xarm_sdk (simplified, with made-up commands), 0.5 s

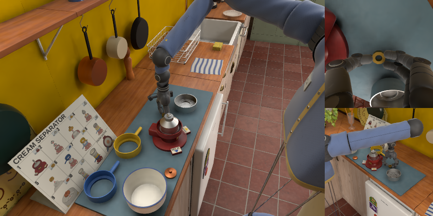R 723 -247 936, 0 0 -100, 55 -84 0, 25, tips 0 -26 159, 15 21 160, -15 22 160. Base. Camera 382 686 1819, 27 -72 -64, -95 -31 -5
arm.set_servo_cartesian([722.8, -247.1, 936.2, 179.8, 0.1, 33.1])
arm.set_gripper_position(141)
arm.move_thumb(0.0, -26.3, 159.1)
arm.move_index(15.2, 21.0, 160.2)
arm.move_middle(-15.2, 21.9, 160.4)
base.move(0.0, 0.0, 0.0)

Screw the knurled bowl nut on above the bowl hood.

arm.set_servo_cartesian([722.7, -247.8, 938.8, 179.8, 0.1, 33.0])
arm.set_gripper_position(58)
arm.move_thumb(0.0, -19.0, 155.0)
arm.move_index(15.2, 16.2, 157.3)
arm.move_middle(-15.2, 15.6, 157.0)
base.move(0.0, 0.1, 0.0)
